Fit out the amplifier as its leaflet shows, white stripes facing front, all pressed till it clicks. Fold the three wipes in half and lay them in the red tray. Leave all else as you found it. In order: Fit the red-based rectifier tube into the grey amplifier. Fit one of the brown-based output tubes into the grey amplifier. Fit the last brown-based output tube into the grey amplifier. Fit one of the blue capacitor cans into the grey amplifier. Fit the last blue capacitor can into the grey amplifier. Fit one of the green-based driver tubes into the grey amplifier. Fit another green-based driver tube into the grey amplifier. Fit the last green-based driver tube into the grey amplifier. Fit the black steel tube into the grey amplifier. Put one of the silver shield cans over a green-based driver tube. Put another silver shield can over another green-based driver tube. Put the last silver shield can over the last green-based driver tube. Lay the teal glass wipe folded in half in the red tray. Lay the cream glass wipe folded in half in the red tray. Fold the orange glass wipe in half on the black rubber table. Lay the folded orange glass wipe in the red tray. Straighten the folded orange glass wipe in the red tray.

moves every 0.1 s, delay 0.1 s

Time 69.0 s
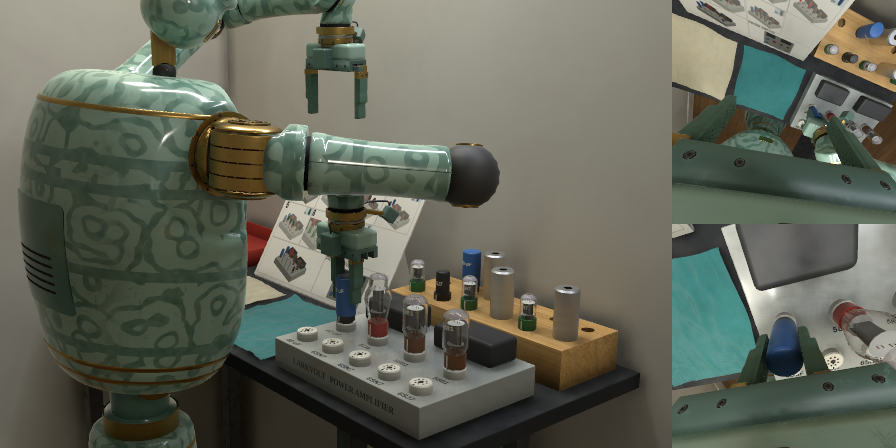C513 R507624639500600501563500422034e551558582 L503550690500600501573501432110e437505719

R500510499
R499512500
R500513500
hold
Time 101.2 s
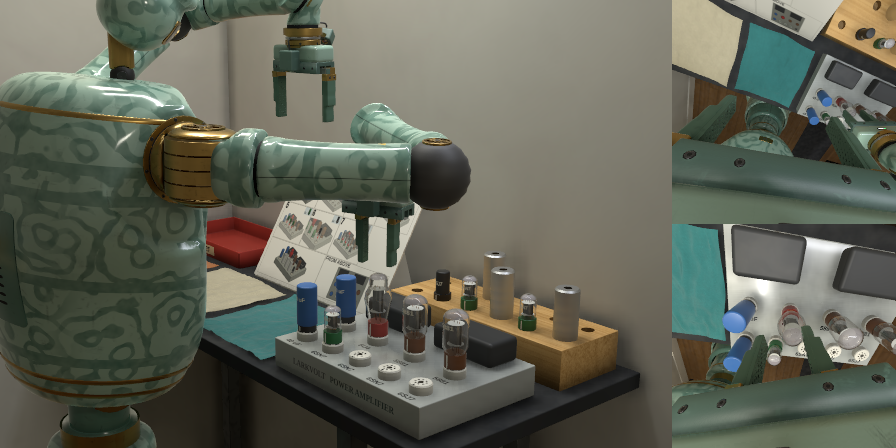C513 R524604628499600500586500449042e537552559 L488550679500600501574501432110e422505708

R541501527500505499500
R541502527500505499500
R541504527500505499500
R541506528501505499500
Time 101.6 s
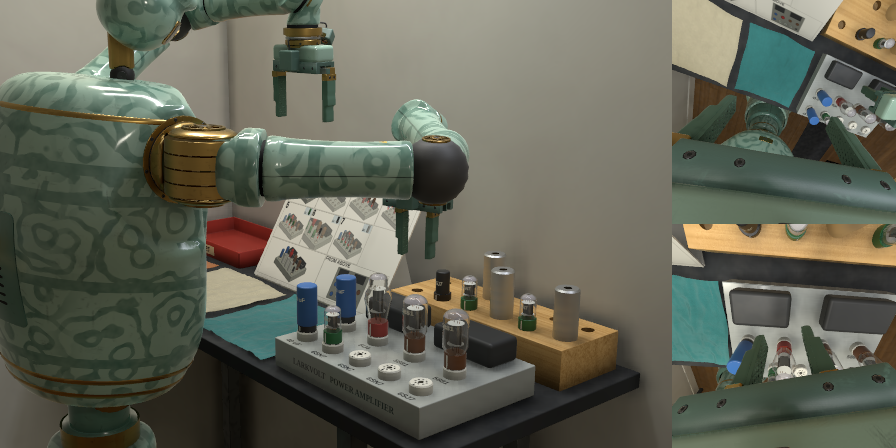C513 R541604640499600500582501443042e537553570 L488550679500600501574501432110e422505708

R541507528501505499500
R538507526501504499500
R534508523500504498500
R525511517
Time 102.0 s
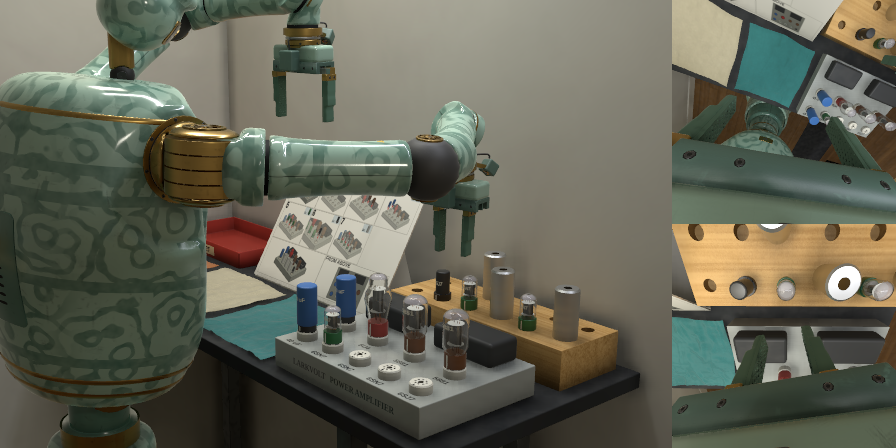C513 R555606650498600500579501438042e535555582 L488550679500600501574501432110e422505708

R516513511
R508510505
hold
hold
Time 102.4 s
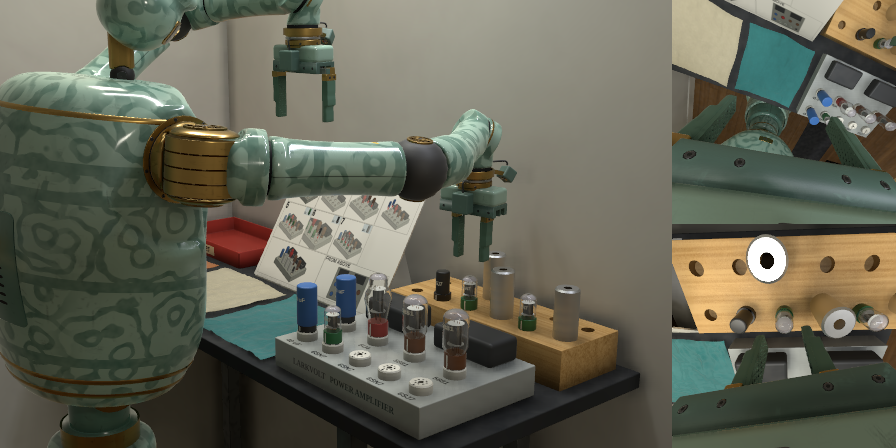C513 R563611656500600500577500436042e533557591 L488550679500600501574501432110e422505708

hold
R499507499
R499515499
R499522499
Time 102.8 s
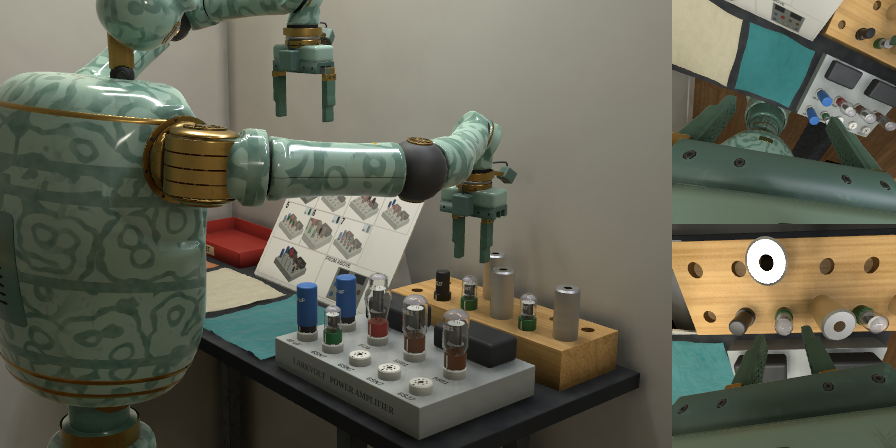C513 R563613656500600500577500437042e533559590 L488550679500600501574501432110e422505708

R500524500
R500526500
R500525500
R499519499
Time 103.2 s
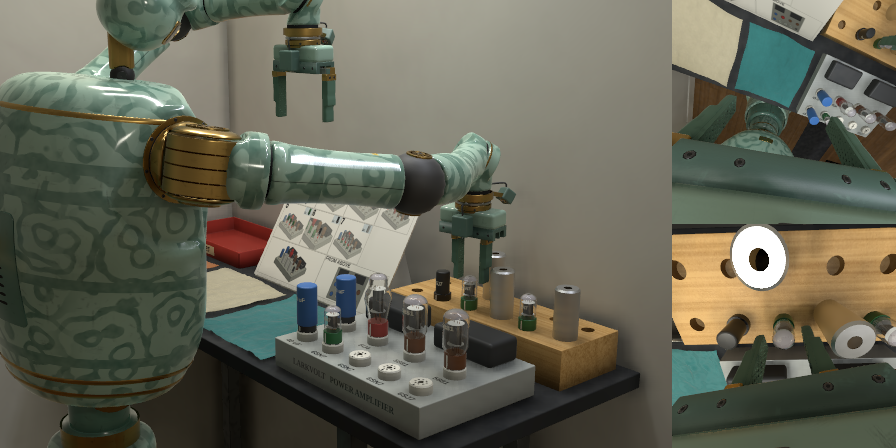C513 R563622656500600500577500437042e532563591 L488550679500600501574501432110e422505708

R499512499
R500505500
R500502500
hold
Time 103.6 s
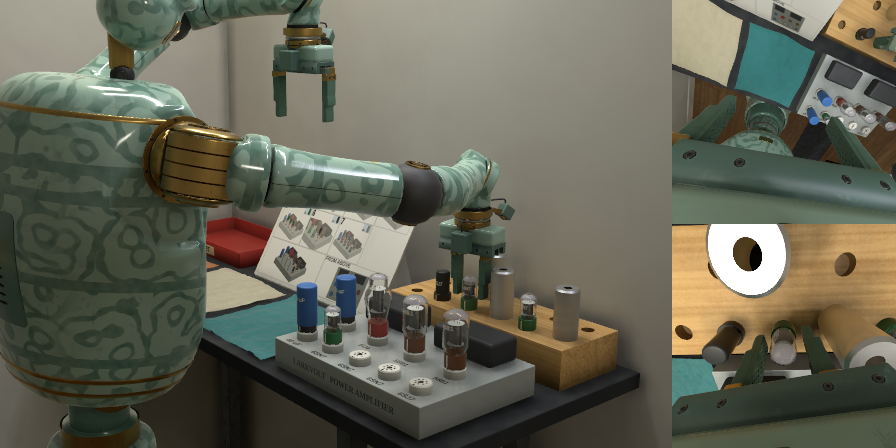C513 R563628656500600500577500437042e531566591 L488550679500600501574501432110e422505708

hold
R500499499500500500492
hold
R500499500500500500492
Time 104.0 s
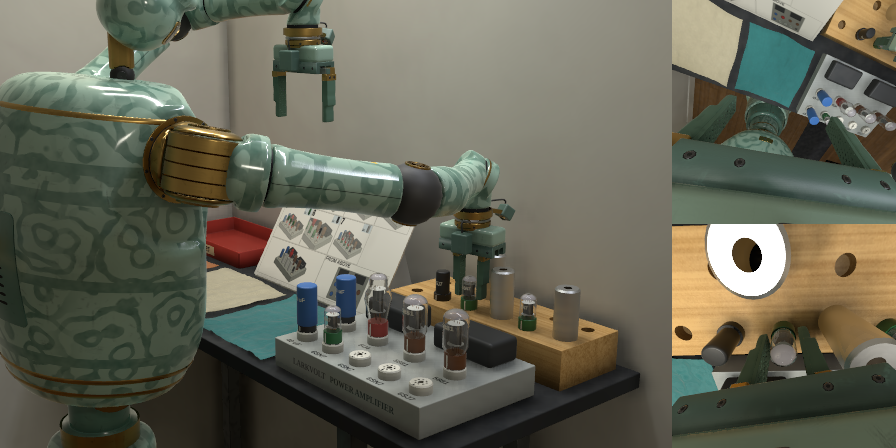C513 R563628655500600500577500437034e531566591 L488550679500600501574501432110e422505708

hold
R499499500500500500492
hold
R499499500500500500492
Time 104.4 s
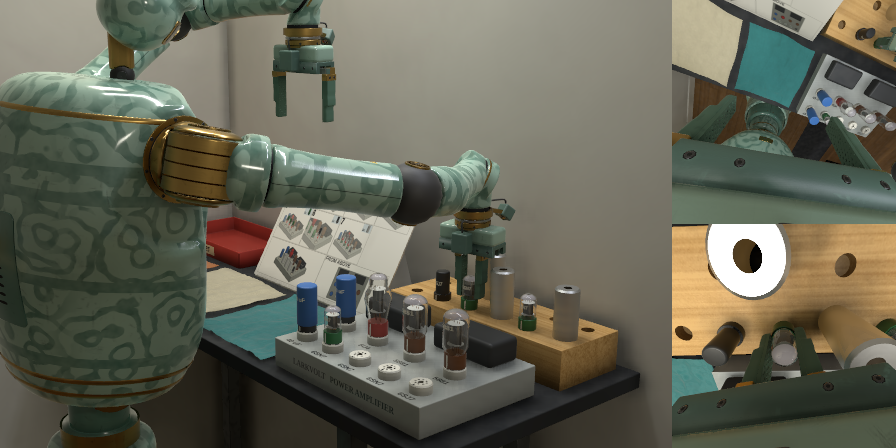C513 R563628656500600500577500437027e531566591 L488550679500600501574501432110e422505708

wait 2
R500494499
R500487499
R499478499
R497473498
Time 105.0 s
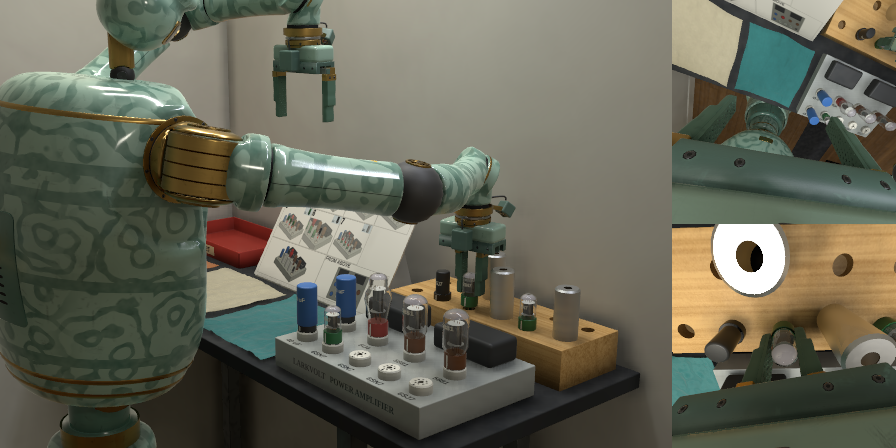C513 R563626655500600500577500437026e531565591 L488551679500600501574501432110e422505708

R491469492500502500500
R485468486500503500500
R481468479500503501500
R478469476500503501500
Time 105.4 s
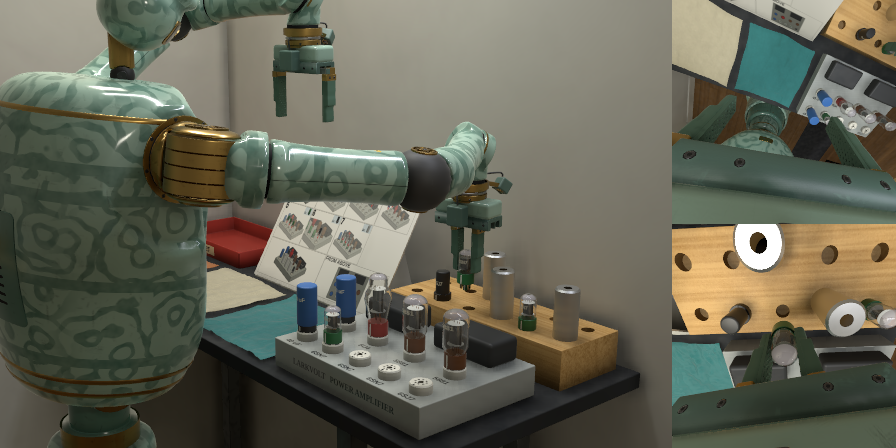C513 R560614653501600500576499435026e534559585 L488551679500600501574501432110e422505708

R476469474500504501500
R475471474499504501500
R475474473499504501500
R474479471499504501500
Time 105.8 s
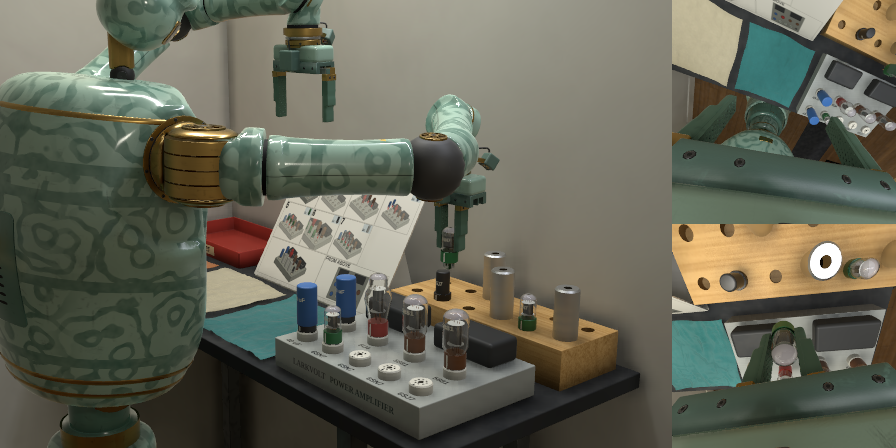C513 R551601642501600501572500431026e537552572 L488551679500600501574501432110e422505708

R473488469499505501500
R471495466499505501500
R470499465500505501500
R470500464500505501500
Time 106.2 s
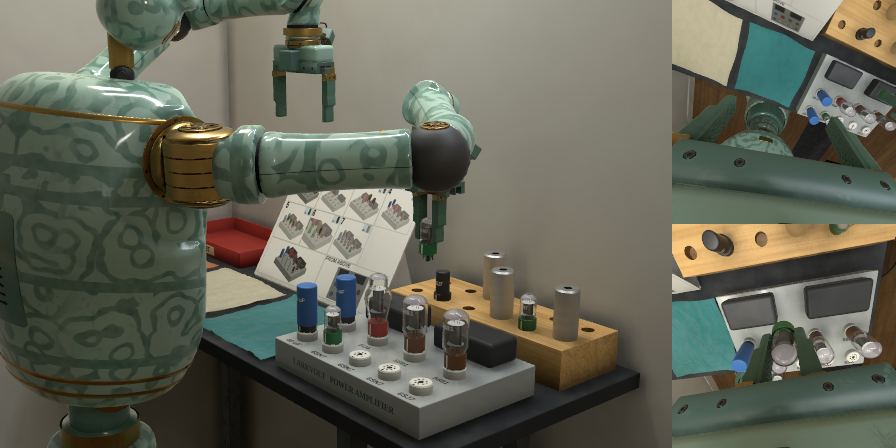C513 R540595630501600500568499427026e537547558 L488551679500600501574501432110e422505708

R470500464499504501500
R470500465499504501500
R471502467500505501500
R473506469500505501500
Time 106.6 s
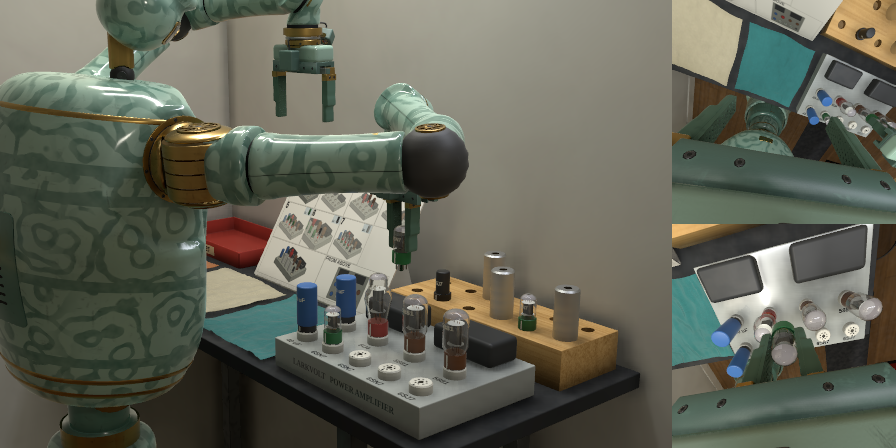C513 R528595615501600500563500422026e534546544 L488550679500600501574501432110e422505708

R480518476
R486529485
R492532492
R495529496
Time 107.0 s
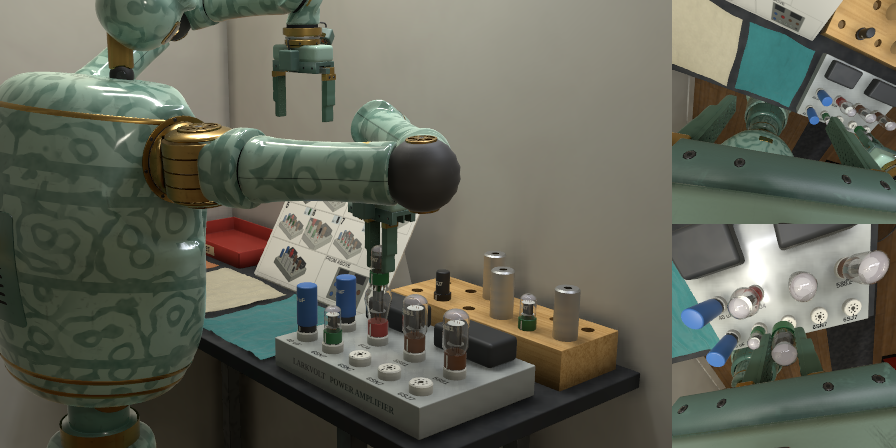C513 R519604605500600500560500420026e530550533 L488550678500600501574501432110e422505708

R497523498
R498516498
R499508499
hold
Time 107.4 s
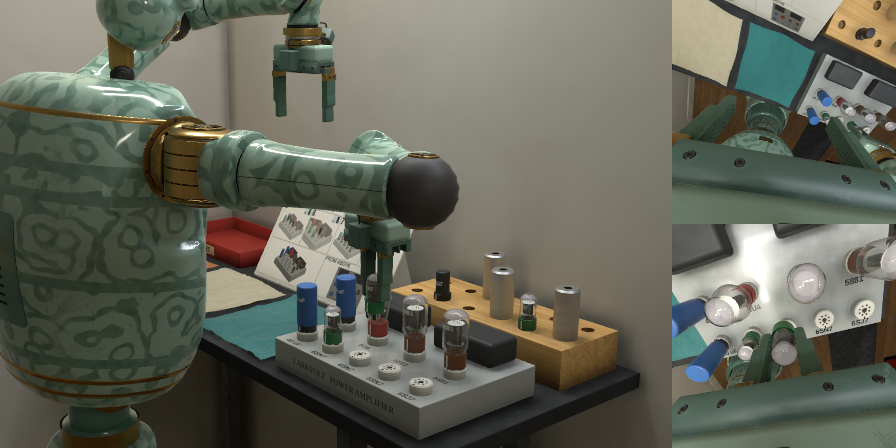C513 R518612604500600500560500420026e530553533 L488550679500600501574501432110e422505708

hold
hold
R498501498500501500500
R495504497
R493507495500501500500
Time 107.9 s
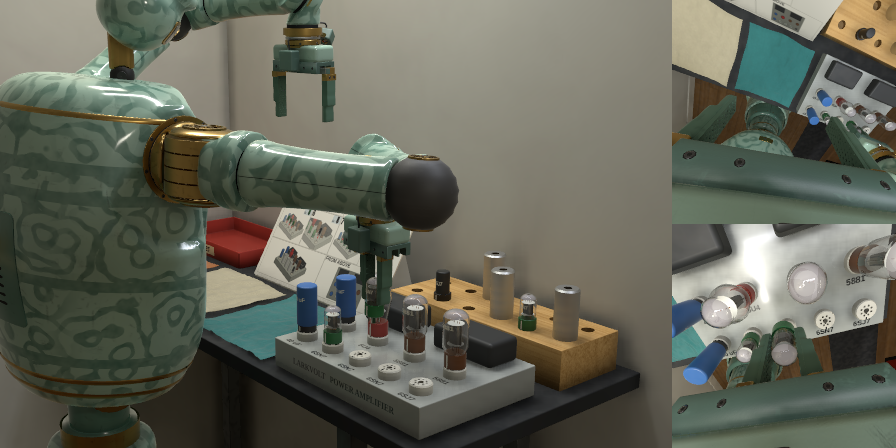C513 R518613603500600500559500420026e530554532 L488550679500600501574501432110e422505708

R491509494500501500500
R490511493500502500500
R490513493
R492515494500501500500
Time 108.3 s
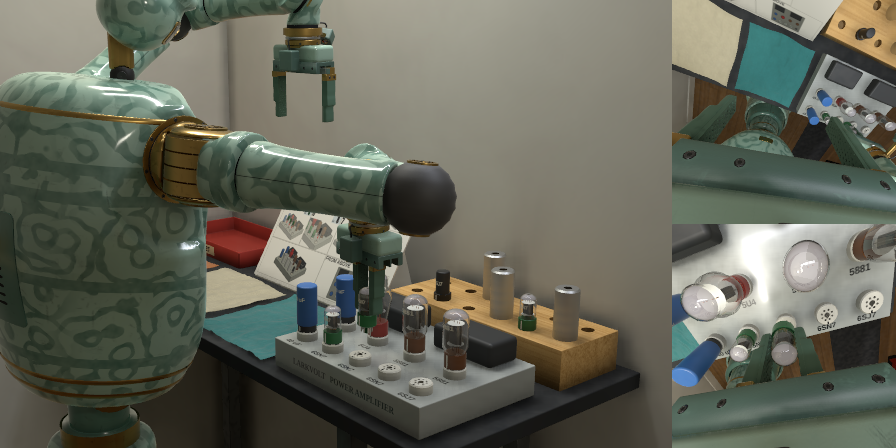C513 R514617601500600500558500418026e529556530 L488550678500600501574501432110e422505708

R495517496
R498516498
R499513499
R499509500
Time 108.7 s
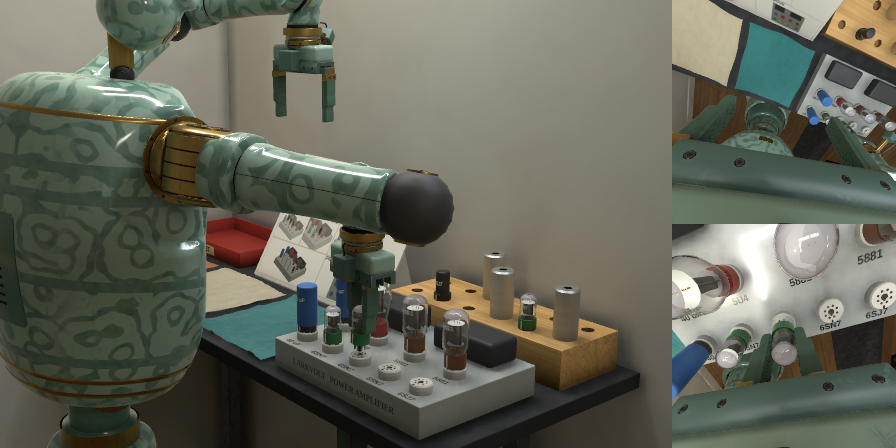C513 R513624599500600500557500418026e528558530 L488550679500600501574501432110e422505708

R499506500
hold
hold
hold
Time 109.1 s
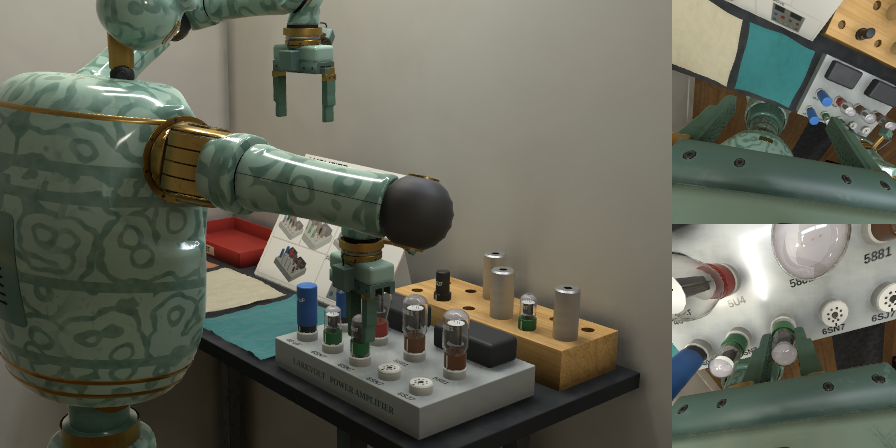C513 R512626599500600500557500418026e528559530 L488550679500600501574501432110e422505708

R500501500
R500503500
R500504500
R499503500
R499505500
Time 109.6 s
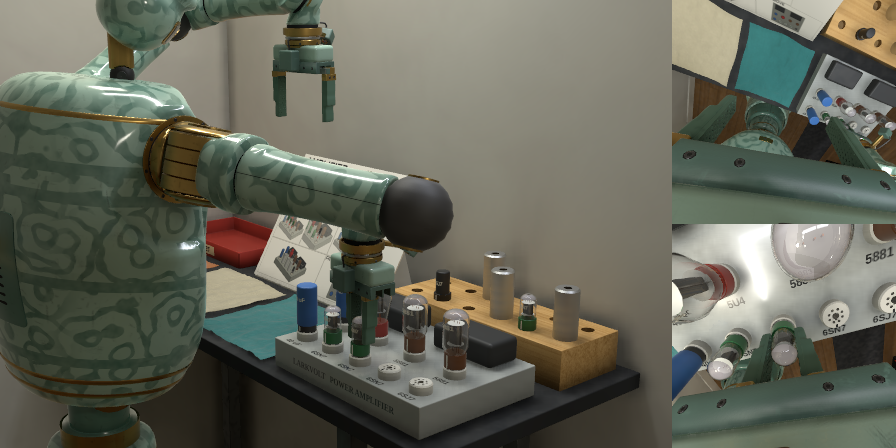C513 R513627599500600500557500418026e528559530 L488550679500600501574501432110e422505708

R499507500
R500508500
R500509499
R500510499
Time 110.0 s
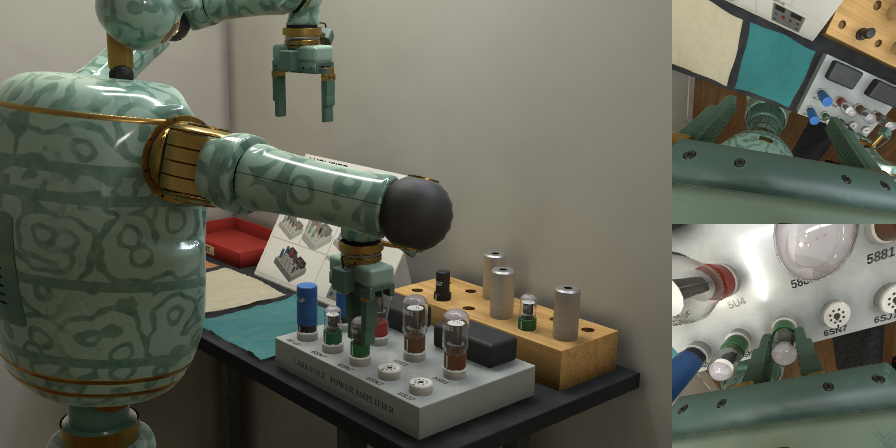C513 R512627600500600500557500418026e529560531 L488550679500600501574500432110e422505708

R500512499
R500514499
R500515498
hold
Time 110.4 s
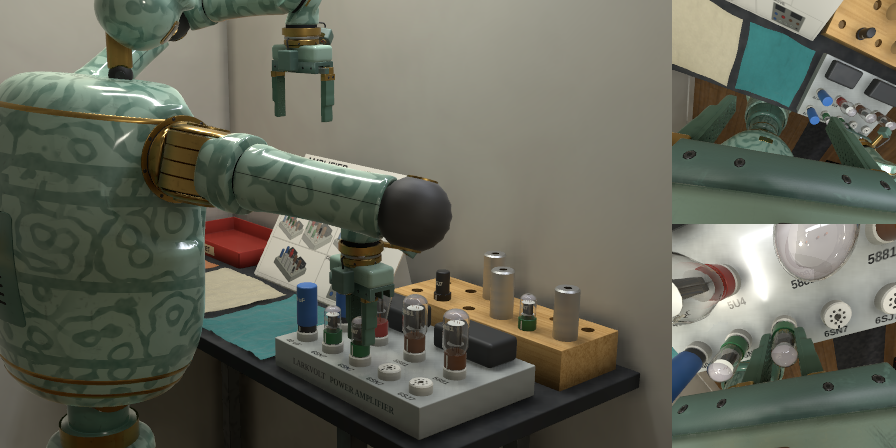C513 R512628600500600501557500418026e528560530 L488550678500600501574500432110e422505708

hold
hold
R500510498
R500507498
R500503499
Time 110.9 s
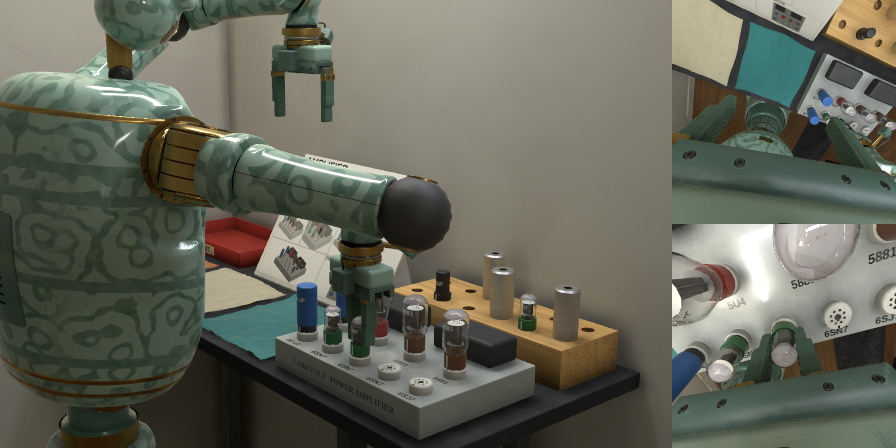C513 R512628600500600501557500418026e528560530 L488551679500600501574500432110e422505708

R500499499
R500498499
R500496499
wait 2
R500496499500500500516
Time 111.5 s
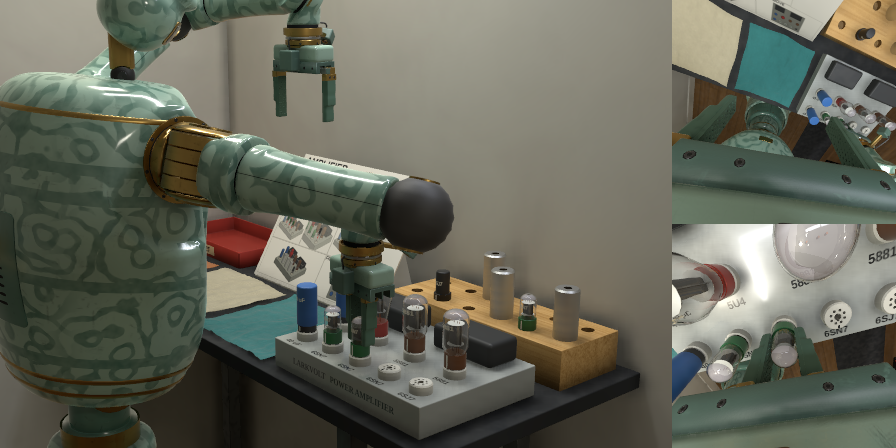C513 R512628600500600500557500418026e529560530 L488550679500600501574501432110e422505708

hold
hold
hold
hold
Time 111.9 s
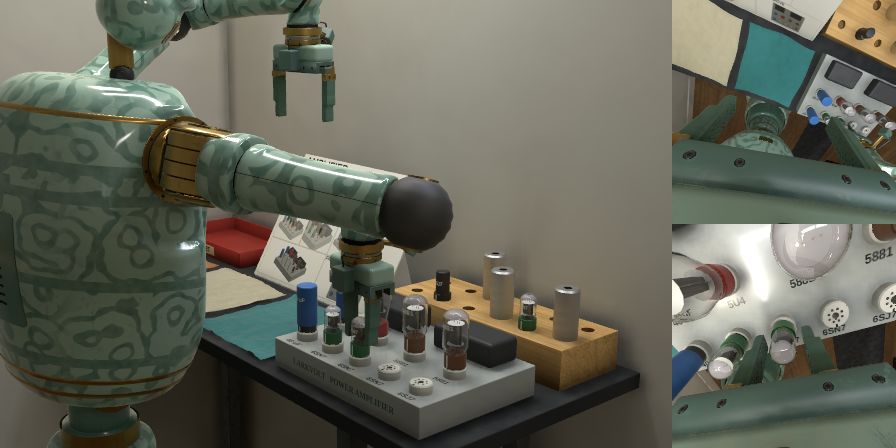C513 R513627599500600500557500418042e528559530 L488550678500600501574501432110e422505708

hold
hold
R499492499
R499482500
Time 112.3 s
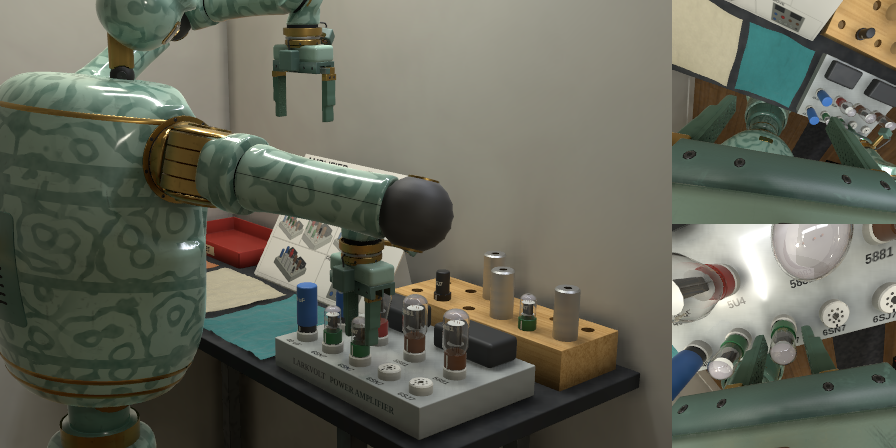C513 R513627599500600500557500418042e528559530 L488550678500600501574501432110e422505708

R500471500
R500464500
R502461500
R505462502
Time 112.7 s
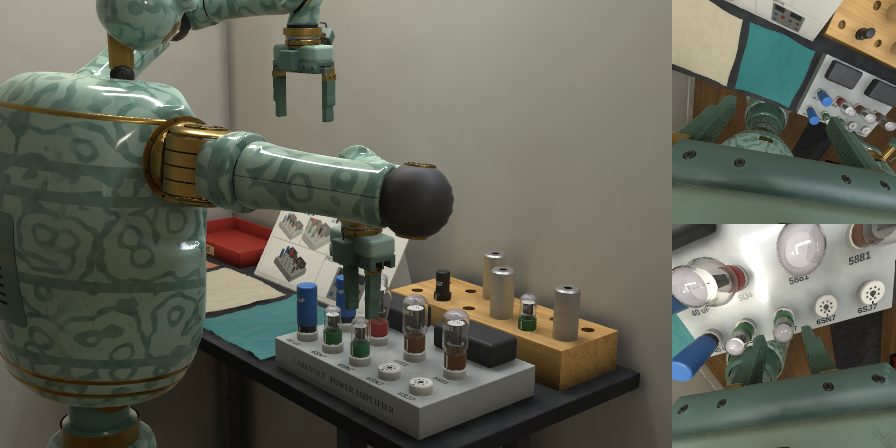C513 R513612599500600501557500418042e528554529 L488550679500600501574501432110e422505708

R517472506
R529484511499499500500
R538494514
R542499515500499500500
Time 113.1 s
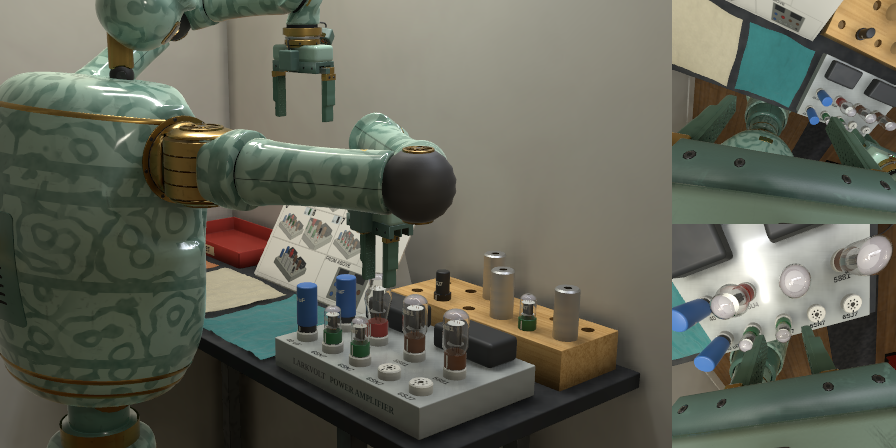C513 R521604603500600500558500418042e529551531 L488550678500600501574501432110e422505708

R544500515
R543500515500499500500
R543500516500498499500
R544500516
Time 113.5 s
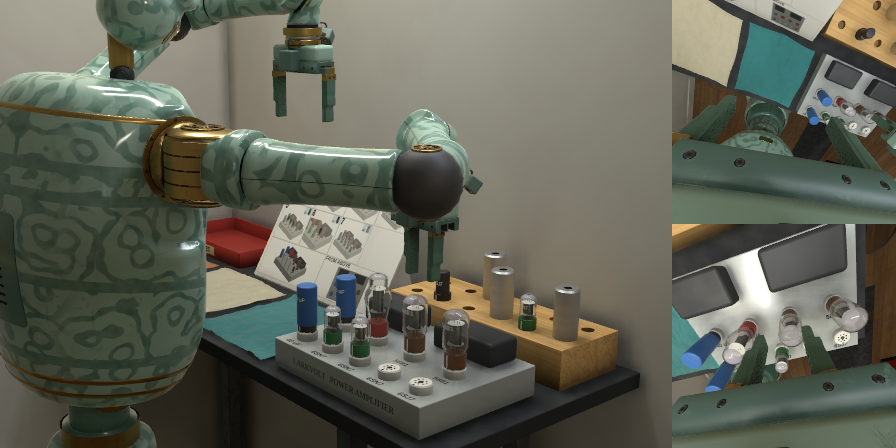C513 R539604609499600499559500419042e532551537 L488550678500600501574501432110e422505708

R544500516501499499500
R544500516501499499500
R544502517
R543504518500499499500
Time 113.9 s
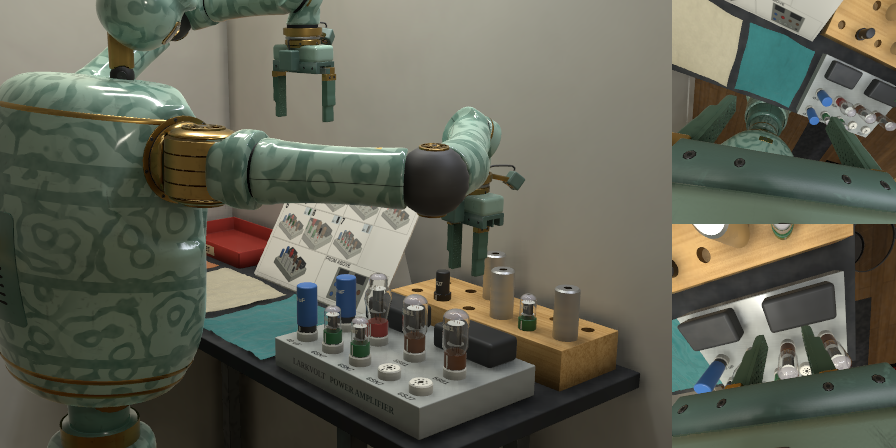C513 R557604616499600500560501420042e535552547 L488550678500600501574501432110e422505708

R542505519500499499500
R541506518
R539506517500499498500
R536507516
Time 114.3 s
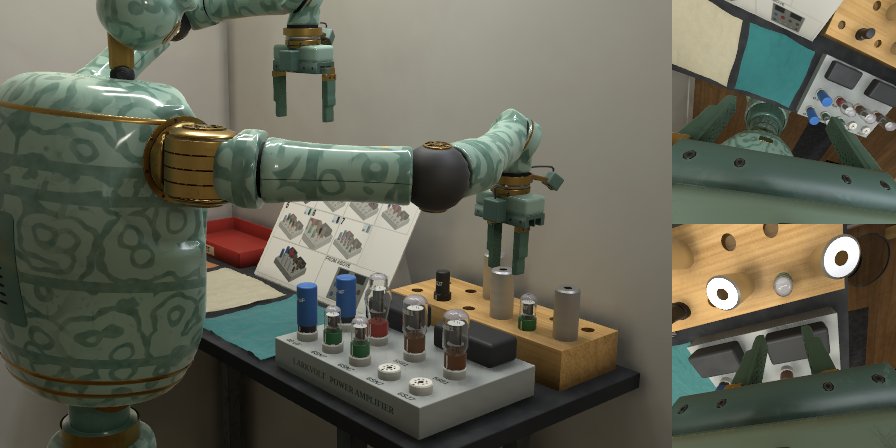C513 R577607625499600500561501421042e537555566 L488550679500600501574501432110e422505708

R525509513500499498500
R515512508
R507508504
hold
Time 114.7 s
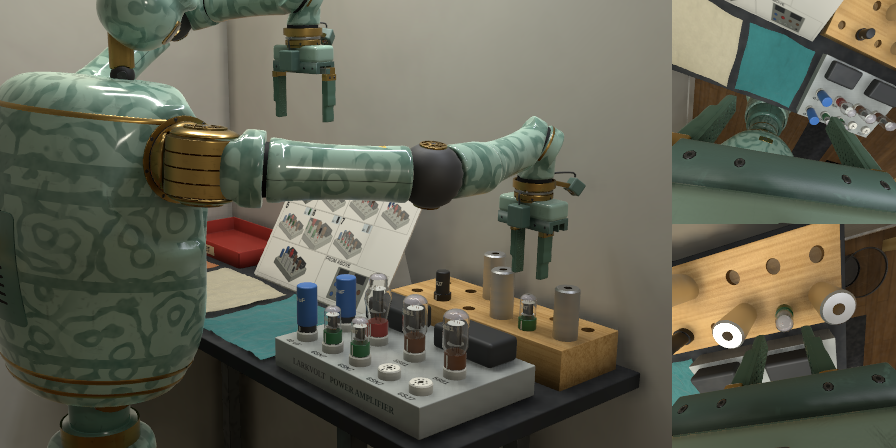C513 R584611629500600500562500422042e536556576 L488550679500600501574501432110e422505708

R500500500
hold
R500501500
R500507499
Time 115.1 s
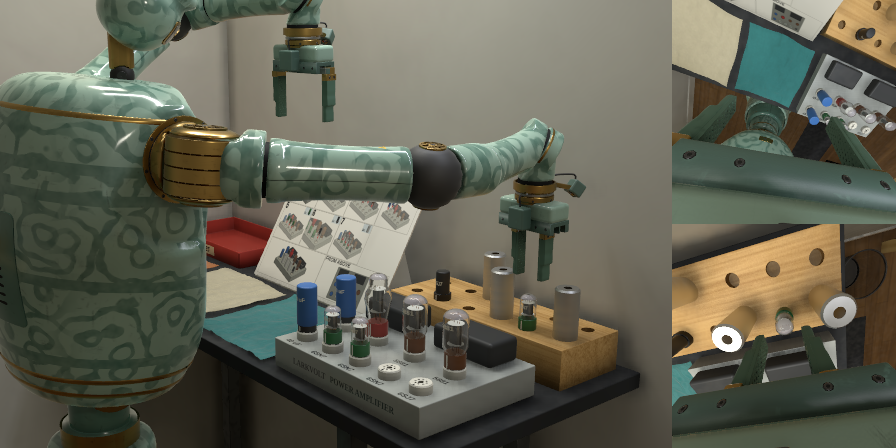C513 R584611629500600500562500422042e536557576 L488550679500600501574501432110e422505708

R499515499
R499521498
R500524499
R500526500
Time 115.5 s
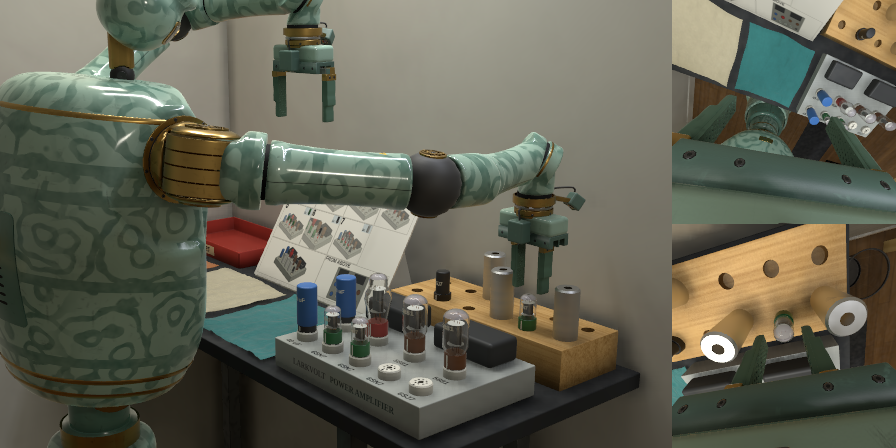C513 R584619629500600500562500422042e536561576 L488550679500600501574501432110e422505708

R500525500
R500519500
R499512500
R499505500
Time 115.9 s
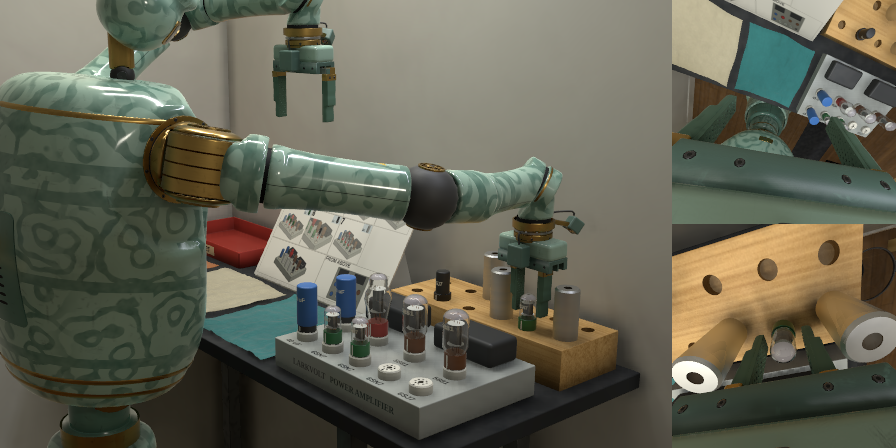C513 R584627629500600500562500422042e535564577 L488551679500600501574501432110e422505708

hold
hold
R500500499500500500492
hold
hold
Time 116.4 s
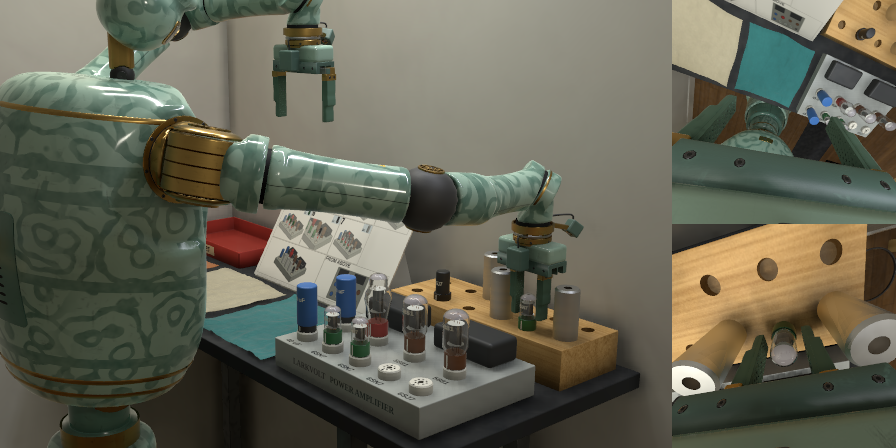C513 R584628629500600500562500422040e535565577 L488550679500600501574501432110e422505708

R499499500500500500492
hold
R500499500500500500492
hold
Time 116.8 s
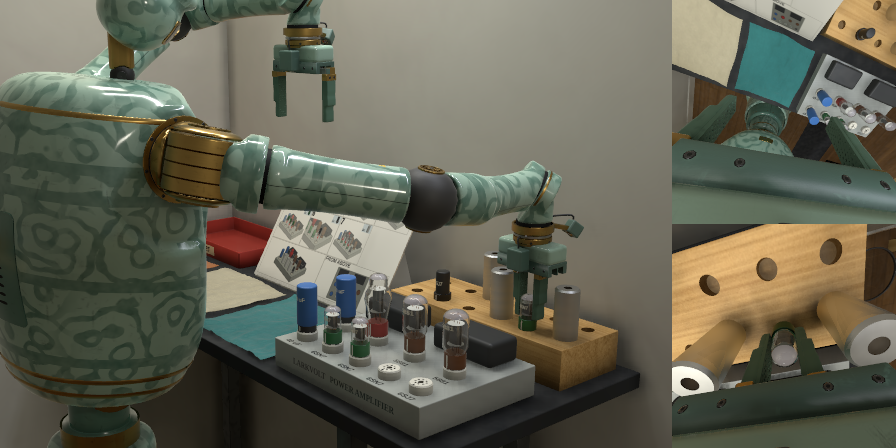C513 R584628629500600500562500422027e535565577 L488550679500600501574501432110e422505708

R499499500500500500492
hold
hold
hold
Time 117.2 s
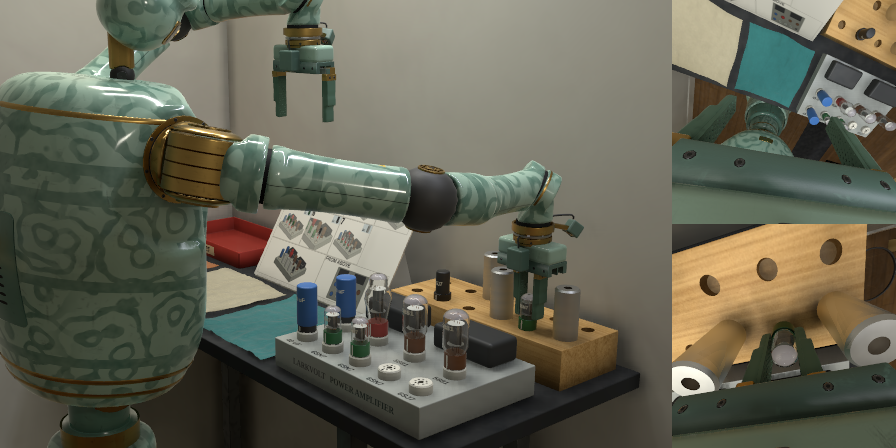C513 R584628629500600500562500422026e535565577 L488550679500600501574501432110e422505708

R500493500
R500486500
R499478499
R496473497
R489468493
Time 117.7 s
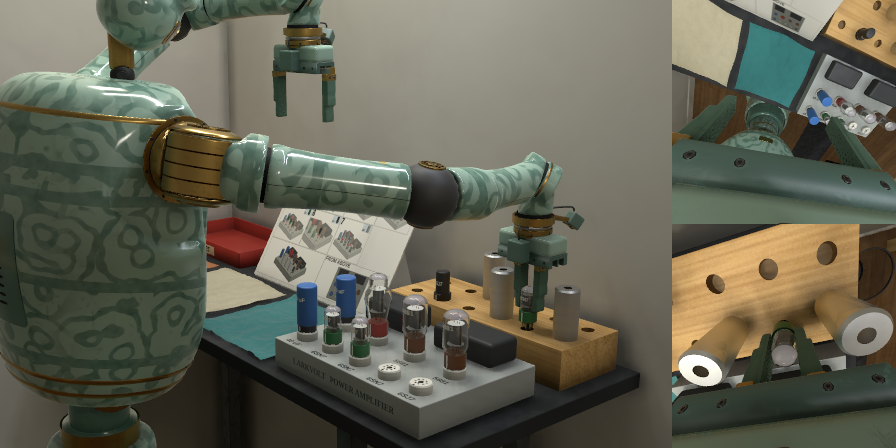C513 R584622629500600500562500422026e536561575 L488551679500600501574501432110e422505708

R481467487
R474468482
R470469479
R468471477
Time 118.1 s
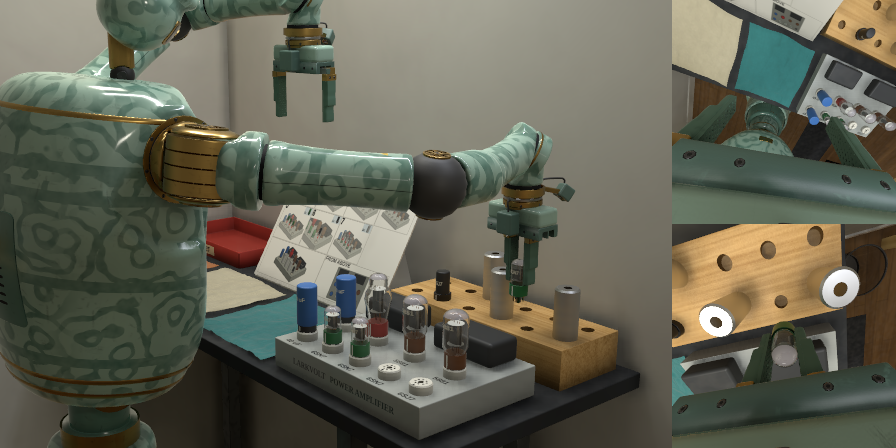C513 R578610624501600500562499422026e537557564 L488551679500600501574501432110e422505708

R468473477
R466479476
R464487476
R462494474
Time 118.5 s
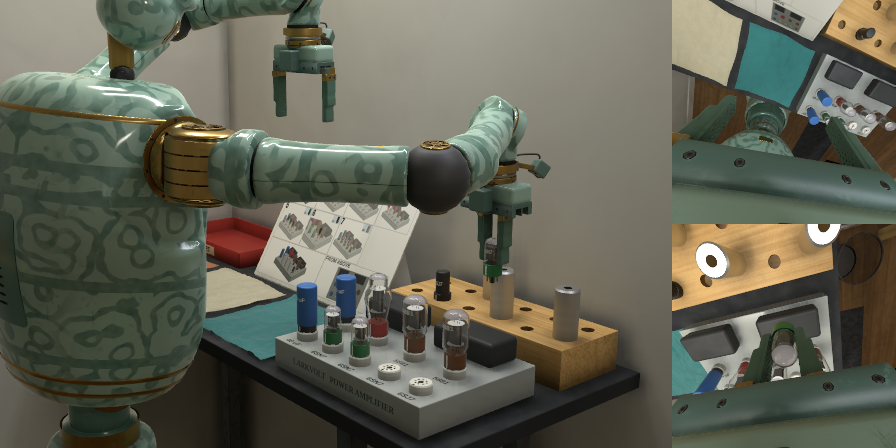C513 R563599613501600500562499422026e535551545 L488550679500600501574501432110e422505708

R460498473
R459499473
R460500473
R459501473
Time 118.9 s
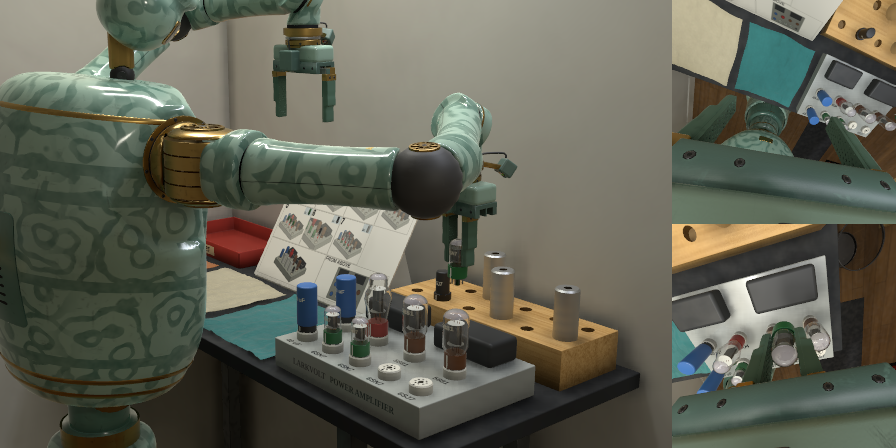C513 R549598604501600500562499422026e531550534 L488550678500600501574501432110e422505708

R461503474
R468511478
R476520483
R485527490
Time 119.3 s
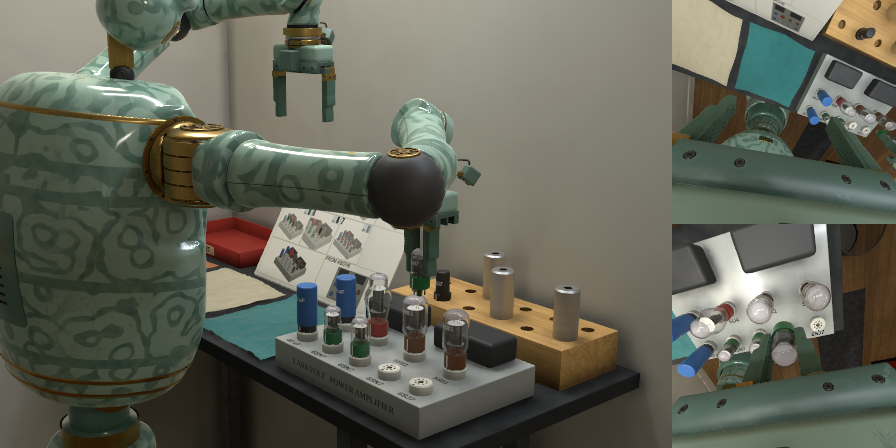C513 R533601592501600500562499422026e523551520 L488550678500600501574501432110e422505708

R492529495500500501500
R496524497
R497517498
R498509499
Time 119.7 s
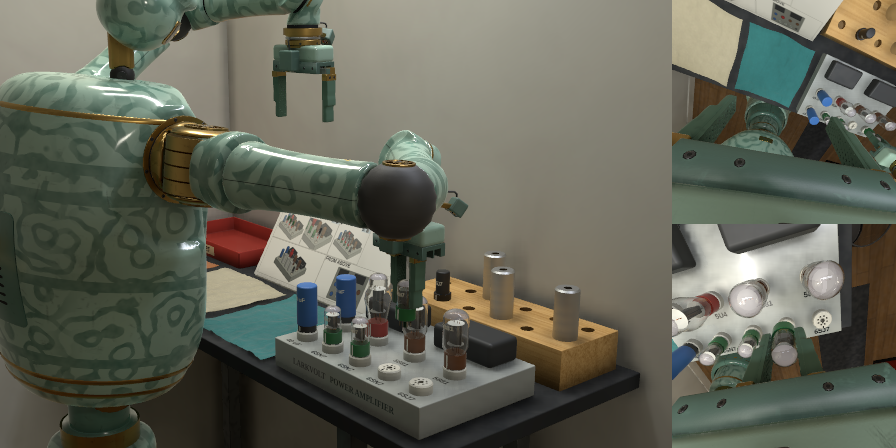C513 R530611590500600500562500422026e522553519 L488551679500600501574501432110e422505708

hold
hold
hold
R498501498
R496503497
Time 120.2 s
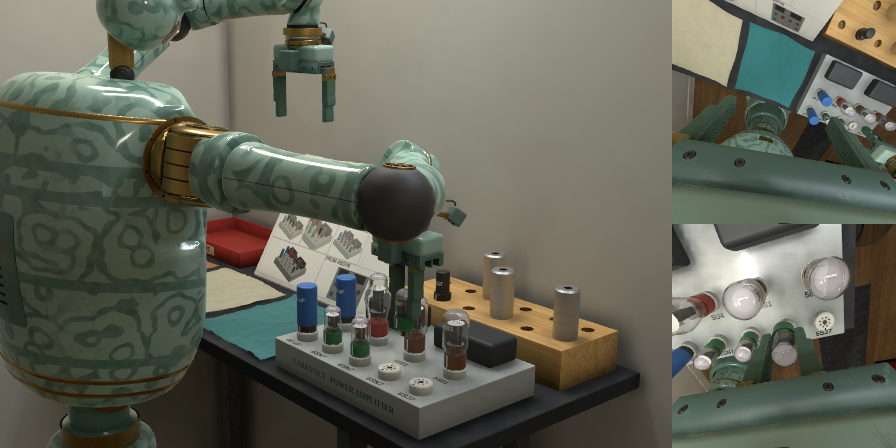C513 R529613590500600500562500422026e522553518 L488550679500600501574501432110e422505708

R493506495
R491509495
R490511493
R490513493
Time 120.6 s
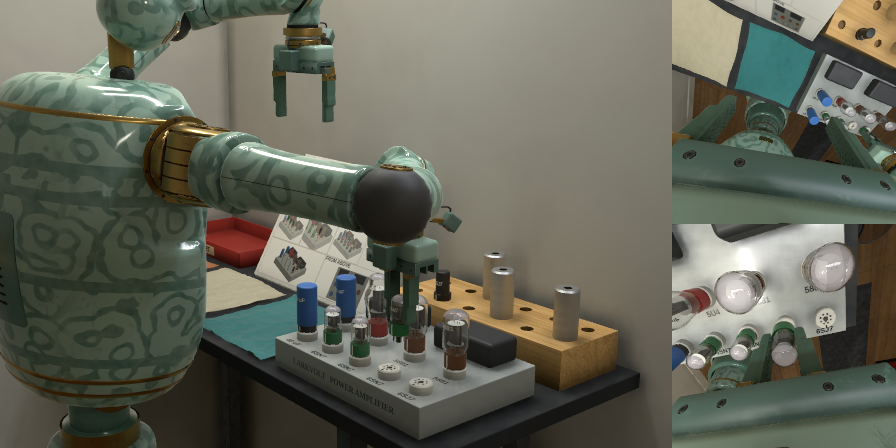C513 R526616588500600500562500422026e520554516 L488550678500600501574501432110e422505708

R493515495
R495516497
R498514499
R499513499
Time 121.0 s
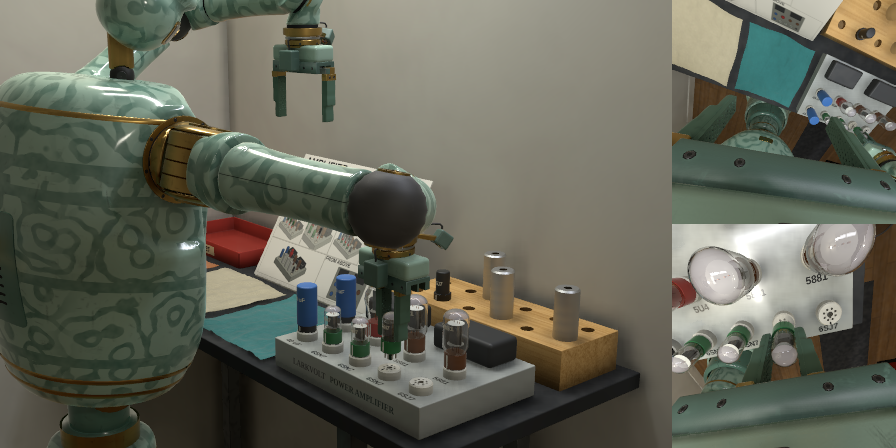C513 R524622586500600500562500422026e519555515 L488550678500600501574501432110e422505708

R499509499
R499506500
R500502500
R500501500
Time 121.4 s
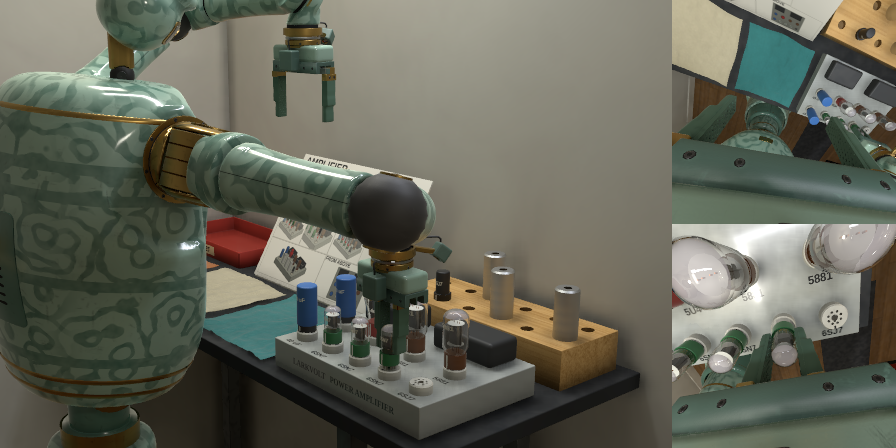C513 R524626586500600500562500422026e519556516 L488550678500600501574501432110e422505708

hold
hold
R499501500
R500503500
R500504500
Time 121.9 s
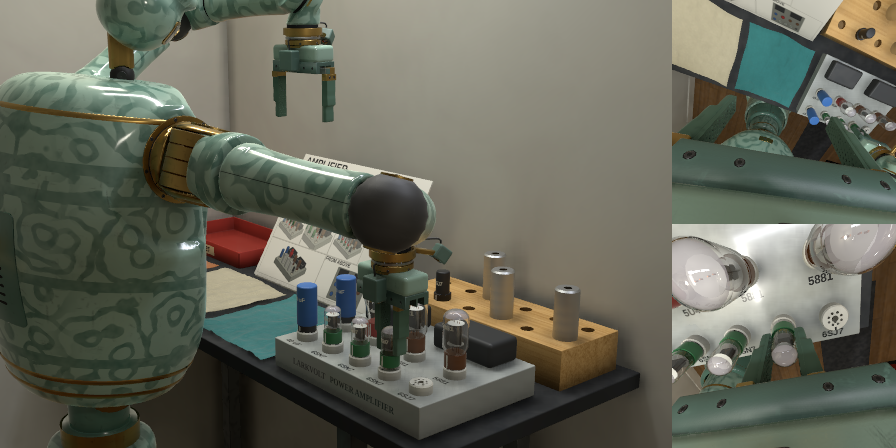C513 R524627586500600500562500422026e520556516 L488550678500600501574501432110e422505708

R500504500
R500506500
R500507499
R500509499
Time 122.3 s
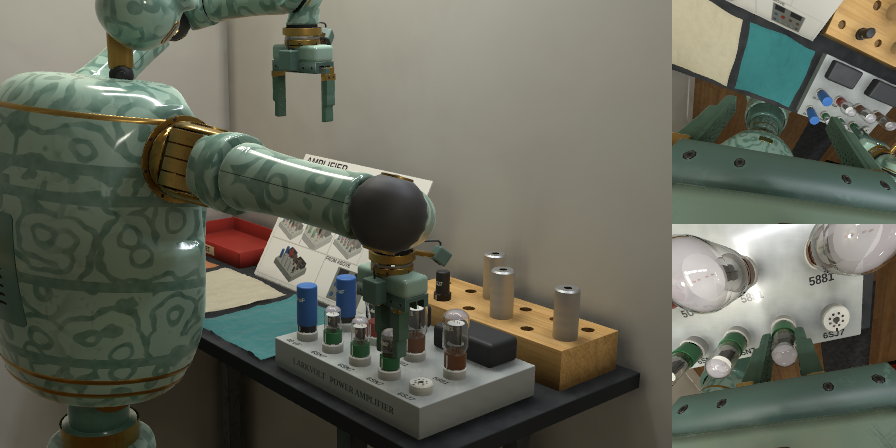C513 R524627586500600500562500422026e520556516 L488550678500600501574500432110e422505708

R500510499
R500512499
R500514499
hold
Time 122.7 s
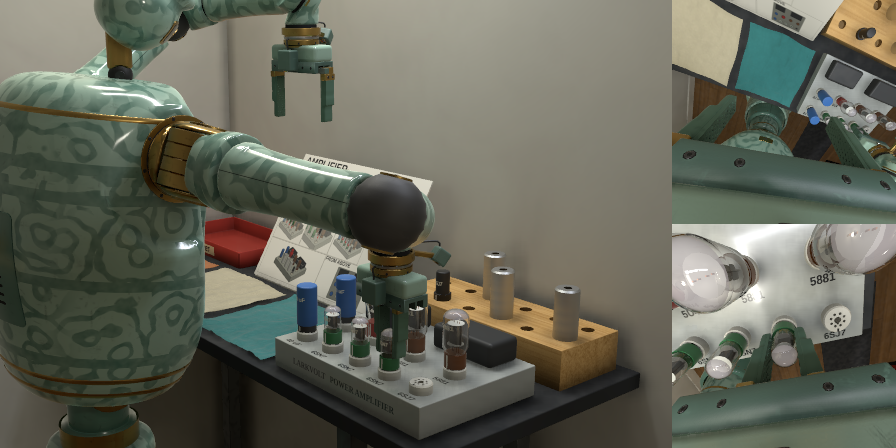C513 R523628586501600500562500422027e520556516 L488550679500600501574500432110e422505708

R500513498
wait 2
R500510498
R500506498
R500503498
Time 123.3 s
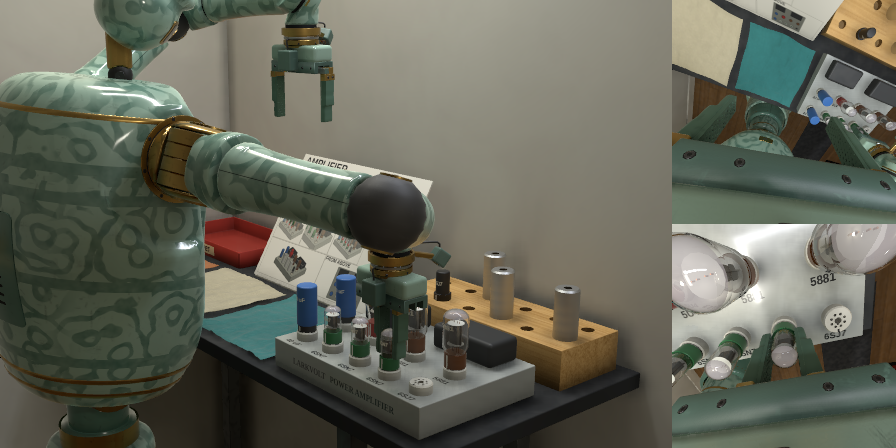C513 R523628586501600500562500422026e520556516 L488551679500600501574500432110e422505708

R500499499
R500498499
R500496499
hold
